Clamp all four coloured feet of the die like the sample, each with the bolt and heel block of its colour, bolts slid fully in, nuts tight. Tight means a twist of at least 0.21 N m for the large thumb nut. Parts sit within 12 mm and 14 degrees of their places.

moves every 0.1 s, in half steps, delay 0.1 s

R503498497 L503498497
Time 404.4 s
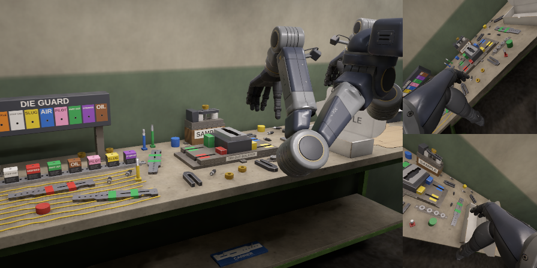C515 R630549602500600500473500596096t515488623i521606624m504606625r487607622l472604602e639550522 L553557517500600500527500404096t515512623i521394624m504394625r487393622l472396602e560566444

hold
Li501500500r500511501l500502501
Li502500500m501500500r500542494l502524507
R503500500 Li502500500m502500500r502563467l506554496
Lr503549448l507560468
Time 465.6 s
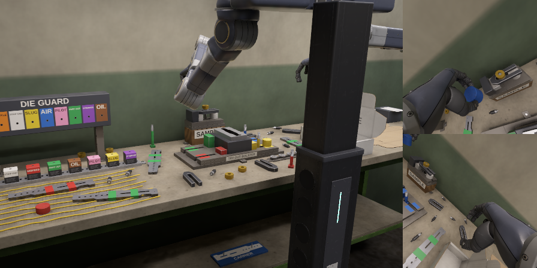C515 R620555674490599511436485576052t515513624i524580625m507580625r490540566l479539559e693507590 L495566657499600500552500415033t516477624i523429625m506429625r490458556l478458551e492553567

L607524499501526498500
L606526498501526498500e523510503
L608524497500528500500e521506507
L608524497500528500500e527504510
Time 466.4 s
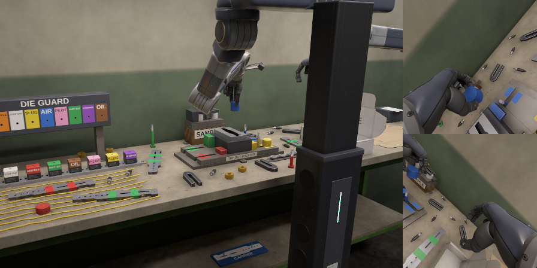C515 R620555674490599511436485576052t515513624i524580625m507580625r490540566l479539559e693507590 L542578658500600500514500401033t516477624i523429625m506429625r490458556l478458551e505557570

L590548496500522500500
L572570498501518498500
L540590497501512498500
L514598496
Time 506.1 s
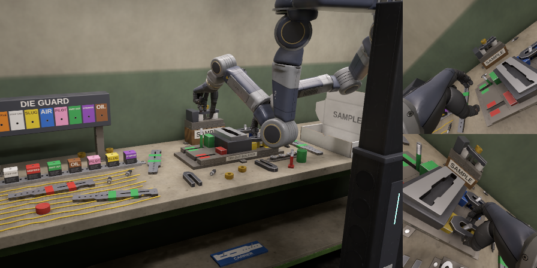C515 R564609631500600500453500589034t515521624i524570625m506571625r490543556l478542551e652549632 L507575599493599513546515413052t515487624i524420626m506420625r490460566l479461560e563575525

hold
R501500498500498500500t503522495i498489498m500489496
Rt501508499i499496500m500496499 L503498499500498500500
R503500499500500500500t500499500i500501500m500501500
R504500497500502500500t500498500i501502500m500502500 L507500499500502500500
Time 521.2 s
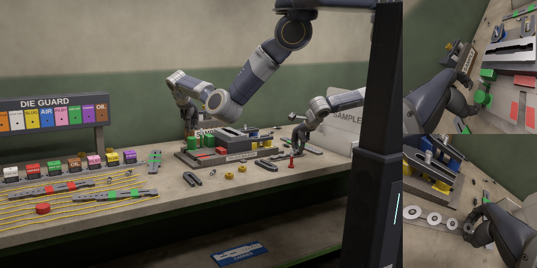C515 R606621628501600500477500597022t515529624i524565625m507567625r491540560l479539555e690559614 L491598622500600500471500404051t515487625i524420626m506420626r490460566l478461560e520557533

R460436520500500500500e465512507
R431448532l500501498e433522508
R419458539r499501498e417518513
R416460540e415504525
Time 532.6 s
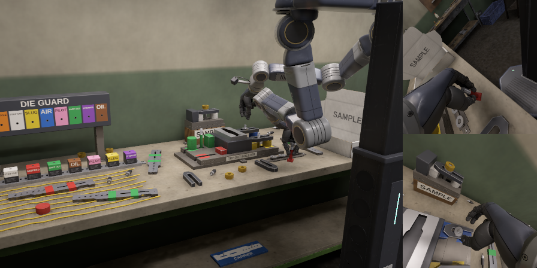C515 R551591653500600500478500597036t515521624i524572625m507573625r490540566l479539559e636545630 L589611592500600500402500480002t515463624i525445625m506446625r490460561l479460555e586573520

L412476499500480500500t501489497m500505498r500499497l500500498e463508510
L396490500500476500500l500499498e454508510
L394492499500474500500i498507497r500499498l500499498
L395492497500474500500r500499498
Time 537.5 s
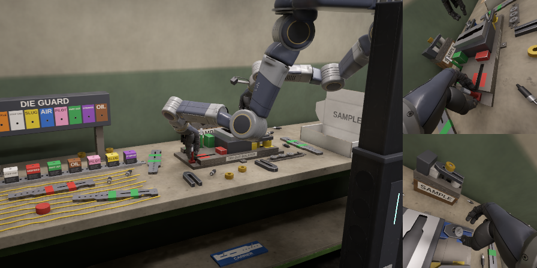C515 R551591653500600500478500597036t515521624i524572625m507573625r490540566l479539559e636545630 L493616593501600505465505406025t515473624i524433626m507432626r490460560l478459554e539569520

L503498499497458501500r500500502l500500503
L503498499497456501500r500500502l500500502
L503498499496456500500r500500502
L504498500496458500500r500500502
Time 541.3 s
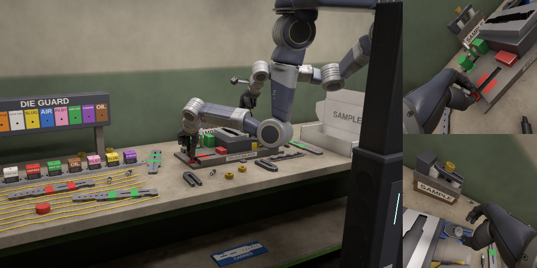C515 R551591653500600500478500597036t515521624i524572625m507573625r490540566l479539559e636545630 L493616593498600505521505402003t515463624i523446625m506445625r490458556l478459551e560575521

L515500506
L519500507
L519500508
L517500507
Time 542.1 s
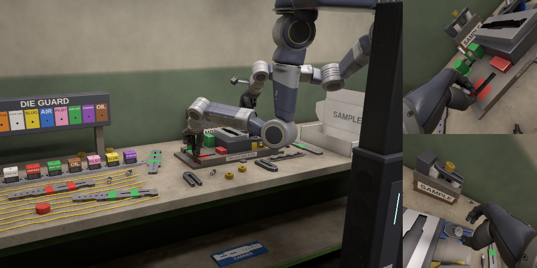C515 R551591653500600500478500597036t515521624i524572625m507573625r490540566l479539559e636545630 L498616595498600505521505402003t515463624i523446625m506445625r490457556l478459551e563575522

hold
L517500507
L533500515
L540500519
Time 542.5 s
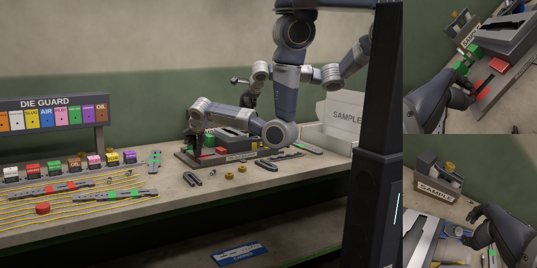C515 R551591653500600500478500597036t515521624i524572625m507573625r490540566l479539559e636545630 L500616596499600505521505402002t515463624i523446625m506445625r490457556l478459551e564575522

L541500517
L541500517
L540500519
L538500518
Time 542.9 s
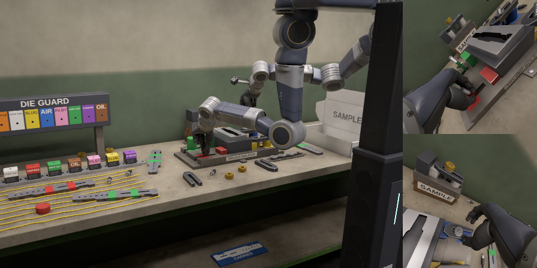C515 R551591653500600500478500598036t515521624i524572625m507573625r490540566l479539559e636545630 L508616600498600505521505402003t515463624i523446625m506445625r490457556l478459551e569575522

L535500516
L528500512
L519500507
L510500503
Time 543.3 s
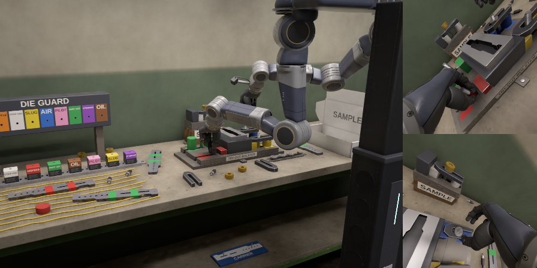C515 R551591653500600500478500597036t515521624i524572625m507573625r490540566l479539559e636545630 L514616604498600505521505402003t515463624i523446625m506445625r490457556l478459551e573575522

hold
L504500500
hold
R506500497 Lt501492497i499504498m500504498
R524504485499498502500 Lt500497499i500501499m500501499
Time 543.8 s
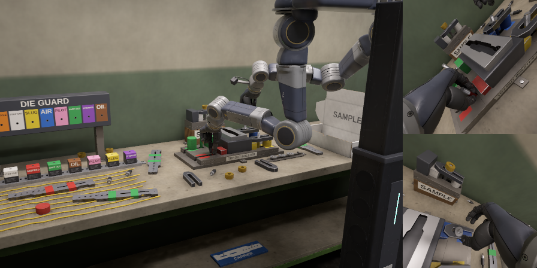C515 R551591653500600500478500597036t515521624i524572625m507573625r490540566l479539559e636545630 L514616604498600505521505402003t515464624i523446625m506445625r490457556l478459551e573575522

R546508472 Lt500501500i500499500m500499500
R566514460500496500500 Lt500502500i500498500m500497500
R578518450e570538487 L504494500t500503500i500496500m500496500
R582520446500496500500e575538481 L503472499t500504500i500495500m500496500
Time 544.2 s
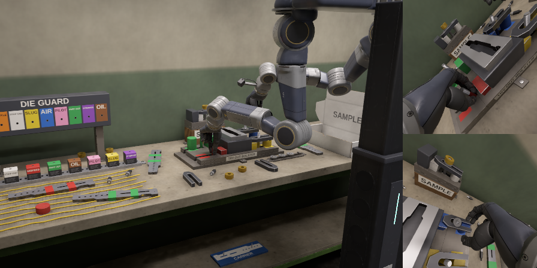C515 R559593647500600500476500597037t515521624i524572625m507573625r490540566l479539559e645551628 L515616604499600505521505402006t514466624i523445625m506443626r490457556l478459551e573575522

R583520444500494500500e578538471 L501446498t500511500i501487500m500487500r500502504l500501502
R583520444e579536462 L499428497t501518500i500480500m500481500l501502505
R582520446499496497500e578532459 L499418497500498500500t501516500i500480500m500482500r500502507l500501504
R582522446499496497500e579524460 L491408491504490500500i500488500r500500504
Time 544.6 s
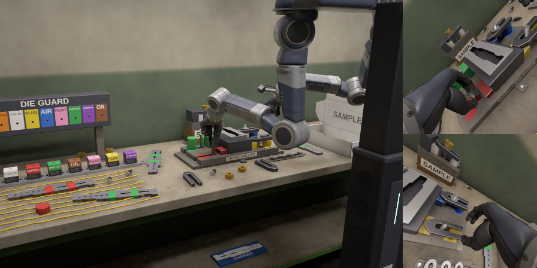C515 R577597636499600500473499596037t515521624i524572625m507573625r490540566l479539559e662559622 L515607604498600505521505402031t515477624i524432625m506430625r490459559l478460553e571576522

R579528449501496498500e579512465 L483404484506482501500m500496500r500500504l500500502
R566544456500496500500e569500475 L477404479508474502500r500500502
R550562465e554492488 L475410475510470503500r500500502
R531562480 L477428479510474503500r500500502l501500502e473498495
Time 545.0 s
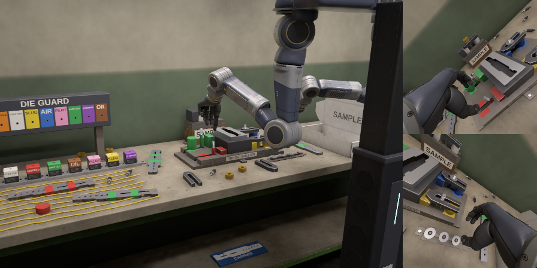C515 R593604625499600501470499595037t515521624i524572625m507573625r490540566l479539559e679562615 L511586601496600509533510406052t515487624i524420625m506420625r490459564l478460557e565575522

R513552493 L482448484505480503500
R501530498 L491472491502490501500r500501501
Ll500501501
hold
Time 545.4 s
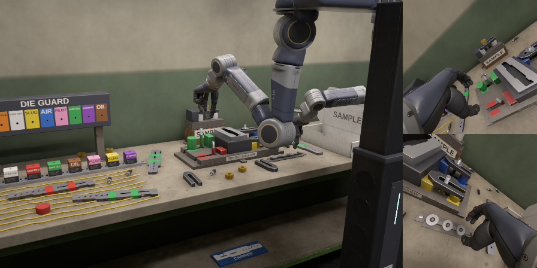C515 R597615623500600500470500595037t515521624i524572625m507573625r490540566l479539559e683562614 L507575598493599513547514413052t515487624i524420625m506420625r490459566l479460559e560575522

L501500498l500500501
R503502499500498500500
R503520499
R501538498
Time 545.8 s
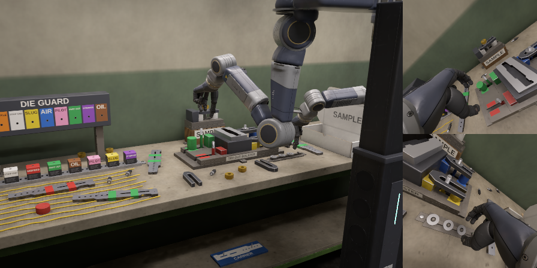C515 R597615623500600500469500595037t515521624i524572625m507573625r490540566l479539559e683561614 L507575598493599513546514413052t515487624i524420625m506420625r490460566l479461560e560575522

R500542496
R501536498
R503520499
hold
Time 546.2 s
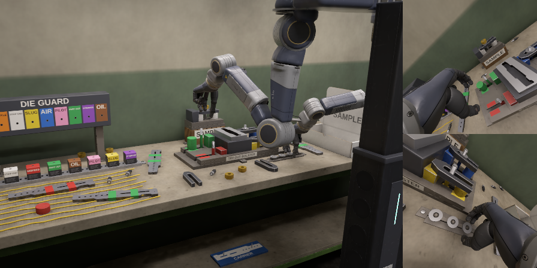C515 R597624623500600500469500595037t515521624i524572625m507573625r490540566l479539559e682562613 L507575598493599513546514413052t515487624i524420625m506420625r490460566l479461560e560575522

R501500498
hold
Rt500504500i500496500m500496500
R501498498500498500500t500505500i500495500m500495500
Ri500495500m500495500
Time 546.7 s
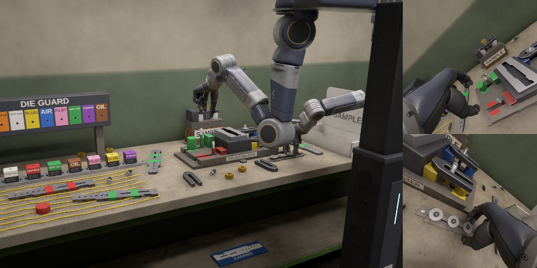C515 R597624623500600500469500595035t515522624i524571625m507572625r490540566l479539559e682562613 L507575598493599513546514413052t515487624i524420625m506420625r490460566l479461560e560575522

R501498498500500500500t499504500i500495500m500495500
R501500498500502500500t499504500i500495500m500495500
R501500498t500504500i500497500m500497500
Rt501503499i499498499m500498499
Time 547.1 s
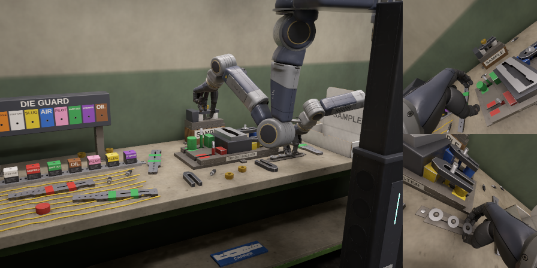C515 R597624623500600500469500595024t515527625i524565626m507566626r490540566l479539559e682562613 L507575598493599513546514413052t515487624i524420625m506420625r490460566l479461560e560575522

R502500496500498500500t501509498i499496499m499496498r500500498l500501498
Rt501514496i499494498m499493497r500500497l501500497
Ri499493498l501501497
R503496499t501513496i499492498m500492497r500500497l501501497
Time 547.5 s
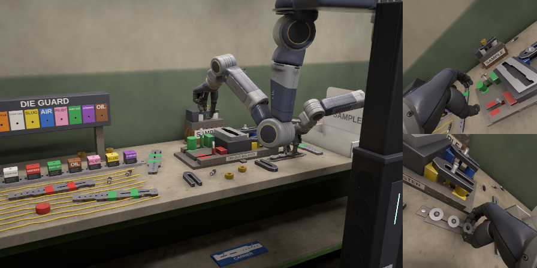C515 R597624623500600500468500595022t516529624i524565625m506566625r490540564l479539557e682562613 L507575598493599513546514413052t515487624i524420625m506420625r490460566l479461560e560575522

R503486499r500500497
R503472499r500500497l500500498
R500450500t500513497r500500497l500500498
R493434501
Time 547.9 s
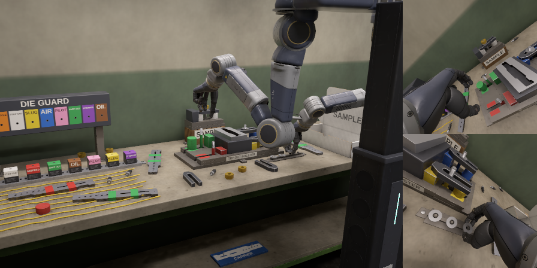C515 R597620623500600500468500595021t516528624i524564625m506565625r490540560l479540554e683562613 L507575598493599513546514413052t515487624i524420625m506420625r490460566l479461560e560575522

R466430509500496500500r500501497l500501498
R438436515500492500500e442510508
R423440518500490500500e426504520
R420442519500488500500t501514496r499501499l500501499e421494531
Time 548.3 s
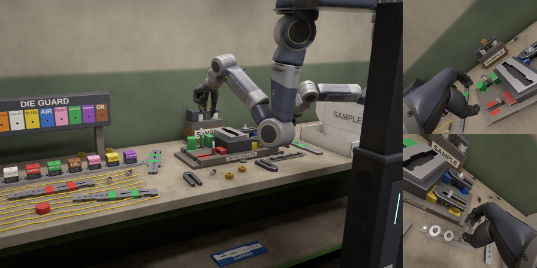C515 R588606625500600500464500593021t515528624i524564625m506565625r490541557l479541552e677563614 L507574598493599513546515413052t515487624i524420625m506420625r490460566l479461560e560575522

R419444521502488501500e421480540
R422444520502488501500
R425452519501490503500
R434470515501490503500
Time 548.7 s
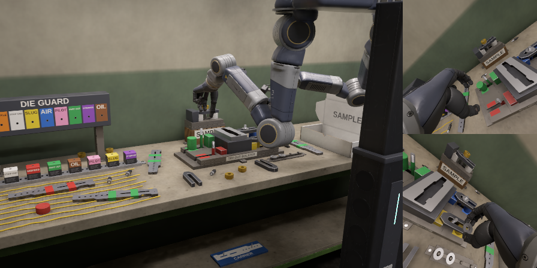C515 R572595629501600500457500590021t515528624i524564625m506565625r490542556l478542551e659559622 L507575598493599513546514413052t515487624i524420625m506420625r490460566l479461560e560575522

R460502508
R487526502
R503524499
R505510498
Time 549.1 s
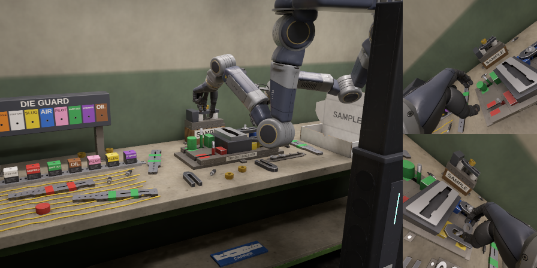C515 R562596631500600500453500588021t515528624i524564625m506565625r490542556l478542551e651556624 L507575598493599513546514413052t515487624i524420625m506420625r490460566l479461560e560575522

hold
hold
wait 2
R503508495
R505518491e503502499
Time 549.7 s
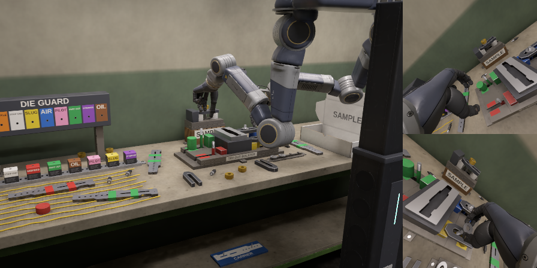C515 R563596631500600500453500588021t515528624i524564625m506565625r490542556l478542551e652557624 L507575598493599513546514413052t515487624i524420625m506420625r490460566l479461560e560575522

R505522491
R504520493
R502512496
hold
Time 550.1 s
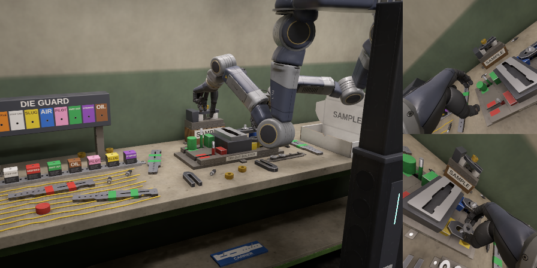C515 R563600630500600500453500588021t515528624i524564625m506565625r490542556l478542551e653558623 L507575598493599513546514413052t515487624i524420625m506420625r490460566l479461560e560575522

hold
R503498499
hold
R504500497
R504502497
R503502499
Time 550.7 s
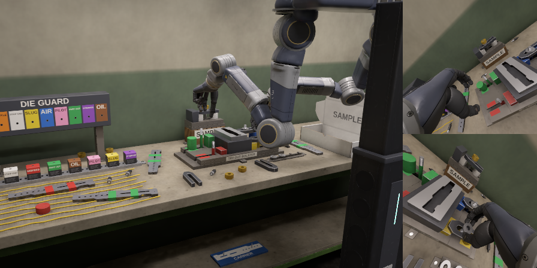C515 R563601630500600500453500588021t515528624i524564625m506565625r490542556l478542551e653558622 L507575598493599513546514413052t515487624i524420625m506420625r490460566l479461560e560575522

R503502499
R503504499
R503506499
R501506498
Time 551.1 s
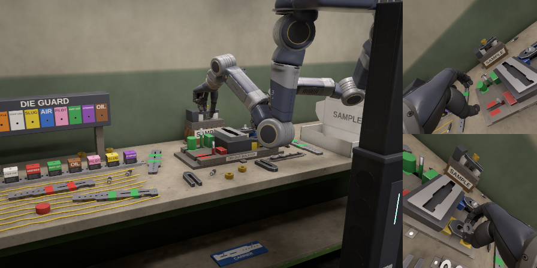C515 R563602630500600500453500588021t515528624i524564625m506565625r490542556l478542551e653559622 L507575598493599513546514413052t515487624i524420625m506420625r490460566l479461560e560575522

R501506498
hold
hold
hold
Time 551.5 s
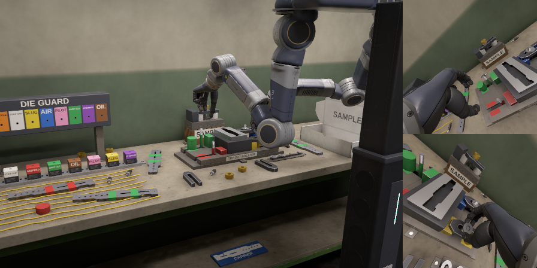C515 R563603630500600500453500588021t515528624i524564625m506565625r490542556l478542551e653559622 L507575598493599513546514413052t515487624i524420625m506420625r490460566l479461560e560575522

R503506499
R503514499
hold
R503502499
hold
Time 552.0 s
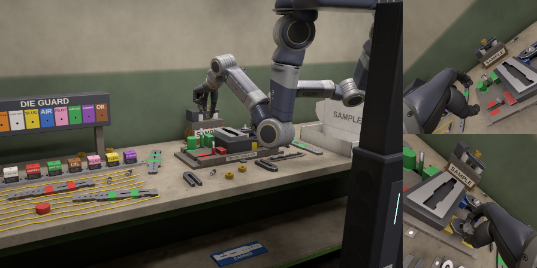C515 R563605630500600500453500588021t515528624i524564625m506565625r490542556l478542551e654559621 L507575598493599513546514413052t515487624i524420625m506420625r490460566l479461560e560575522

hold
Rt501507498i499496499m500496499 L522512496500514500500
R501498498500498500500t500501500i500499500m500499500 L545528492498532499500
R501498498500500500500t500499500i500502500m500502500 L565540489496546498500
R503498499t500498500i500503500m500503500 L574546489495552497500
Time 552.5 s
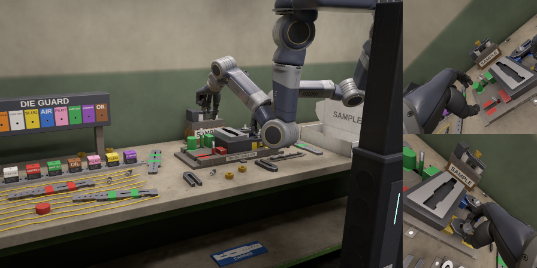C515 R563605630500600500453500588023t515527624i524564625m506566625r490542556l478542551e654559621 L512578598495599513536514408052t515487624i524420625m506420625r490460566l479461560e565576522

Rt500497500i500504500m500504500 L578550489494556499500
R503496499t500494500i500506500m500506500r500499502l500499501 L576550488496558500500
R501474498t500495500m500504500r500500504l500500503 L576550488496558500500
R504450500r500499503l500499504 L578550489493556501500
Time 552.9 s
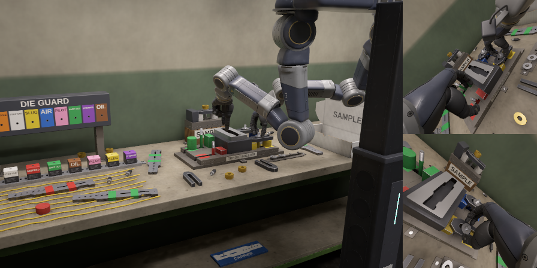C515 R563605630500600500453500588031t515524624i524569625m506570626r490542557l478541551e654559621 L528588596500599510496510401052t515487624i524420625m506420625r490460566l479461560e577575523

R526440507502500501500r500499506l501497504e516488517 L579550487495556502500
R552440518504500502500i499501500l501498504e543492513 L579552487495558502500
R574452527504500502500r500500504l501499504e569500502 L578550489495558502500
R587466532504500502500r500500502l500500502e585504493 L578550489495556504500
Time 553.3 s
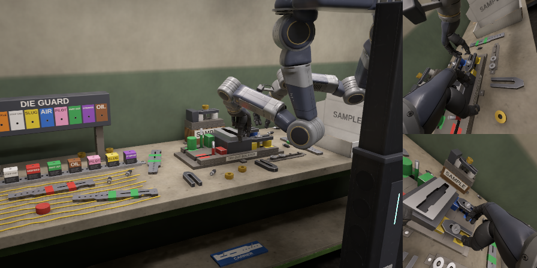C515 R568593632499600502453498588037t515520624i524572625m506572625r490540563l479539557e658558624 L545600593503600505455506411052t515487624i524420625m506420625r490460566l479461560e584574523

R592470532505500503500r500500502l500500502e592502485 L578550489495556504500
R590470531505500503500e593498481 L576548488496554503500
R589470533506500501500e593490478 L562538490496544503500
R591472534506500501500e593484477 L543528491499532502500
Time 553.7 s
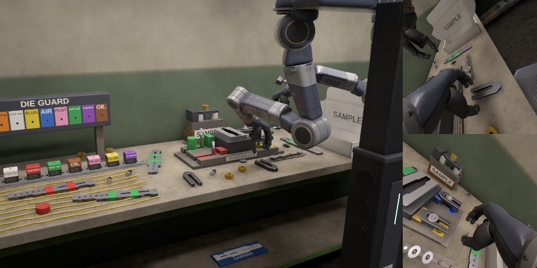C515 R587586640497600505453494588037t515520624i523573625m506572625r490540566l478539560e677558621 L561611591501600501422501437052t515487624i524420625m506420625r490460566l479461560e587573521

R591472534505500503500e595476473 L522514493499518502500
R591470534505500503500e594470468 L508504497500506500500
R589470533505500503500e590464461
R585472531505500503500e583460458
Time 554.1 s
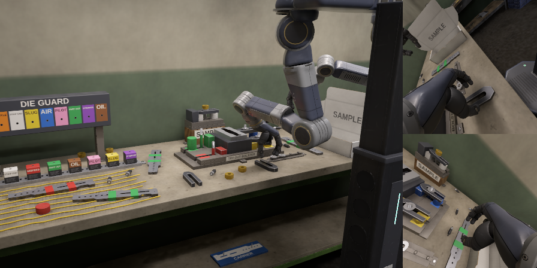C515 R604581647495599509453489588037t515520624i523573625m506572625r490540566l478539560e698553615 L568615590500600500413500450052t515487624i524420625m506420625r490460566l479461560e587574520

R568476525e565464462
R550484517504502500500e544472471
R525492509e522486484
R508496502
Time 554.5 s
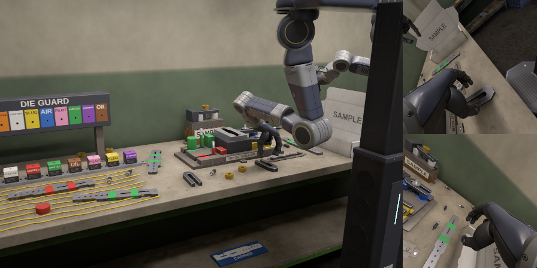C515 R622575654493599513454485587037t515520624i523573625m506573625r490540566l478539560e713546606 L568615590500600500413500450052t515487624i524420625m506420625r490460566l479461560e587573520

hold
hold
hold
hold
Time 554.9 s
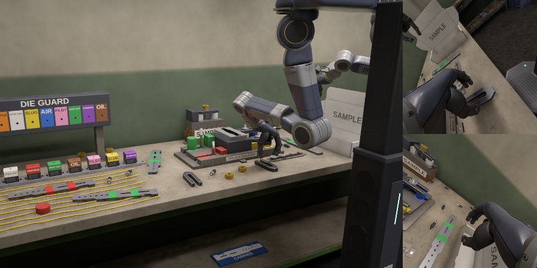C515 R623575654493599514454485587037t515520624i523573625m506573625r490540566l478539560e714545606 L567615590500600500414500450052t515487624i524420625m506420625r490460566l479461560e586573520

R497498496 L500500496
R496498495 L497500496
L497500496
hold
hold
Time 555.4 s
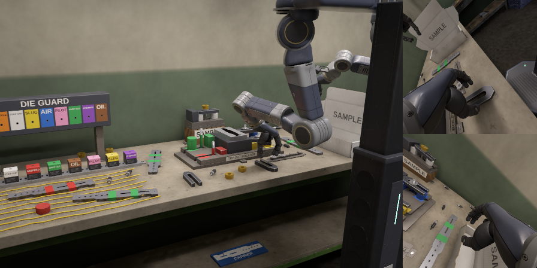C515 R623575654493599513454485587037t515520624i523573625m506573625r490540566l478539560e713545606 L567615590500600500414500450052t515487624i524420625m506420625r490460566l479461560e587573520

hold
L499522497
L498544499
L498550499
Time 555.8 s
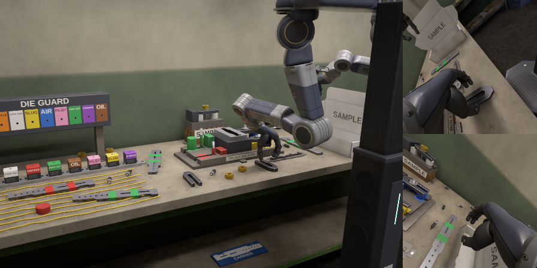C515 R623575654493599514454485587037t515520624i523573625m506573625r490540566l478539560e713545606 L567618590500600500414500450052t515487624i524420625m506420625r490460566l479461560e587573520

L499542497
L499524497
hold
hold
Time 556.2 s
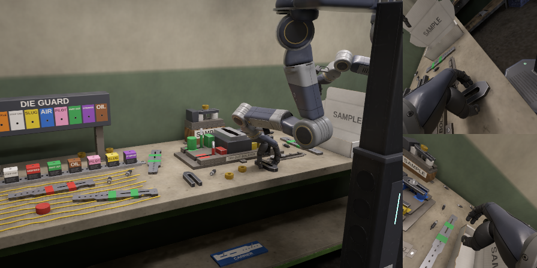C515 R622575654493599514454485587037t515520624i523573625m506573625r490540566l478539560e713545606 L567626590500600500414500450052t515487624i524420625m506420625r490460566l479461560e587573520

hold
L501498498500498500500t500495500i500505500m500505500
hold
Lt500495500i500505500m500505500
L499500497t500496500i500505500m500505500
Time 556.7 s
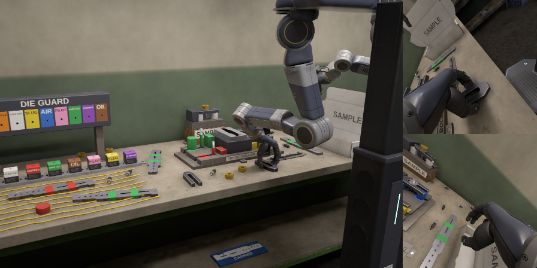C515 R622575654493599514454485587037t515520624i523573625m506573625r490540566l478539560e713545606 L567625590500600500414500449047t515484624i524423625m506422625r490460566l479461560e588573520

Lt500496500m500505500
Lt500496500i500499500m500502500
Lt500499500i499500500
Lt500489498i499505499m500506498r500500499l500500498
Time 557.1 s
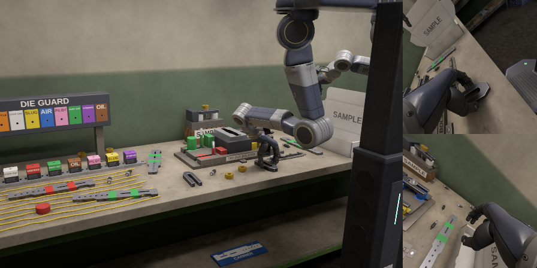C515 R623575654493599514454485587037t515520624i523573625m506573625r490540566l478539560e713545606 L567625590500600500414500449038t515480625i524426625m506427626r490460566l479461560e588573520

Lt501479495i499511498m500511496r500500497
Lt502472492i499514497m500514495l501500497
Lr500500497
L499496497t502472491i499514497m499515495r500500497l501499497
L499484497500502500500r500500497
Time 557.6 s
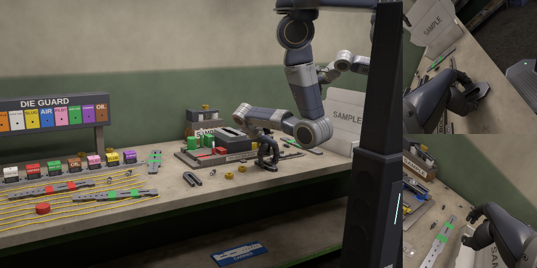C515 R622575654493599514454485587037t515520624i523573625m506573625r490540566l478539560e713545606 L567625590500600500414500449034t515478624i524429625m507428625r490460563l479461557e588573520

L501464498i498514497r500500497l500500498e503502504
L501436498r500500497l500500498
L498410499
L495396502500496500500r500499498l500499498
